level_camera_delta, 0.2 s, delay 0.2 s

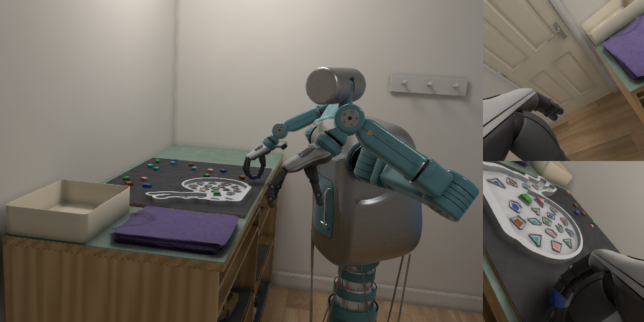R 83 508 2110, 0 100 0, -99 0 -16, 21, tips 15 29 124, 24 65 125, 7 63 126. L 145 326 1125, 0 100 0, 99 0 16, 96, tips 15 12 123, 21 -106 124, 4 -106 125. Base. Camera 1406, 1 21 98, 100 -5 0

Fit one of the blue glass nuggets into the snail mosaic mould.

R426461480500476500485t500504499i500499500m500496499 L500500500 B500500500
